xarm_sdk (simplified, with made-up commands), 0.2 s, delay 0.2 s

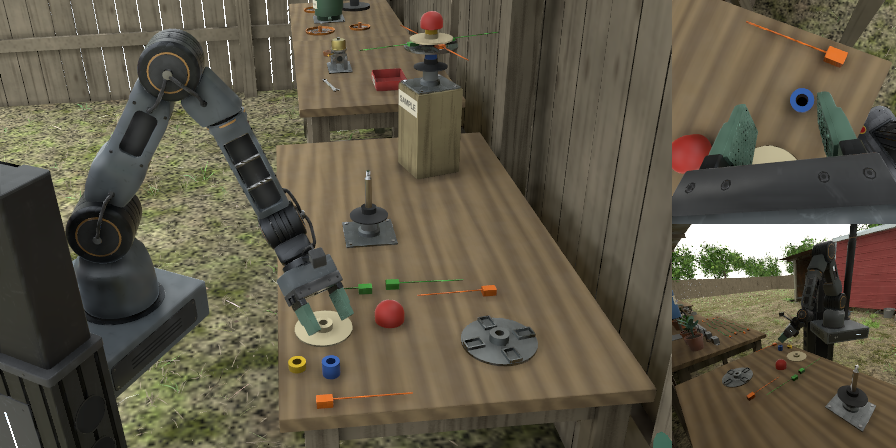R 162 -384 95, -31 -63 -71, -90 44 0, 60. Base. Camera -745 -894 848, 77 42 -48, 45 -89 -4
arm.set_servo_cartesian([161.7, -384.0, 95.0, -179.9, -44.6, -116.1])
arm.set_gripper_position(547)
base.move(0.0, 0.0, 0.0)

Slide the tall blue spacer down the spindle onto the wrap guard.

arm.set_servo_cartesian([139.7, -387.2, 96.8, -179.6, -45.0, -120.1])
